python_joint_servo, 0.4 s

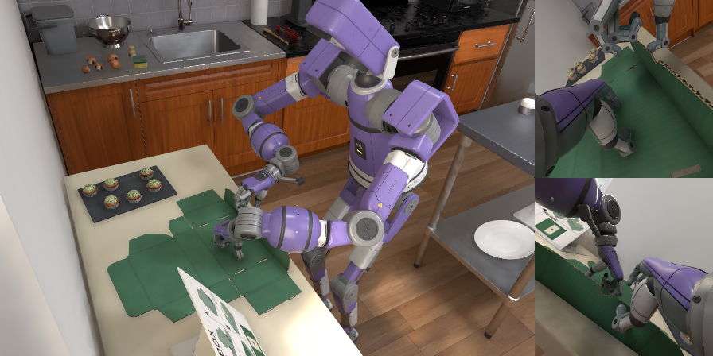R joints 70 41 -91 129 -26 -78 88, 457 -35 918, 56 11 -82, 81 16 57, 27, tips 17 18 106, 16 77 107, 6 44 74, -10 40 66. L joints 69 18 -45 73 71 -73 -53, 535 21 849, 2 -1 -100, -11 99 -1, 29, tips 15 -17 107, 16 -77 107, 6 -43 74, -10 -41 66. Torso joints 457. Base. Camera 947 782 1772, -46 -65 -60, -84 54 5
right.servo_j([1.219, 0.712, -1.589, 2.244, -0.447, -1.359, 1.541])
right.gripper.move(0.027)
right.move_thumb(0.017, 0.018, 0.106)
right.move_index(0.016, 0.077, 0.107)
right.move_middle(0.006, 0.044, 0.074)
right.move_ring(-0.010, 0.040, 0.066)
left.servo_j([1.196, 0.319, -0.791, 1.270, 1.230, -1.277, -0.920])
left.gripper.move(0.029)
left.move_thumb(0.015, -0.017, 0.107)
left.move_index(0.016, -0.077, 0.107)
left.move_middle(0.006, -0.043, 0.074)
left.move_ring(-0.010, -0.041, 0.066)
torso.move(0.457)
base.move(0.000, 0.000, 0.000)

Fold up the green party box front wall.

right.servo_j([1.300, 0.774, -1.535, 2.074, -0.232, -1.131, 1.531])
right.gripper.move(0.028)
right.move_thumb(0.015, 0.017, 0.106)
left.servo_j([1.187, 0.308, -0.797, 1.227, 1.233, -1.267, -0.955])
left.gripper.move(0.032)
left.move_thumb(0.013, -0.015, 0.108)
left.move_index(0.015, -0.080, 0.110)
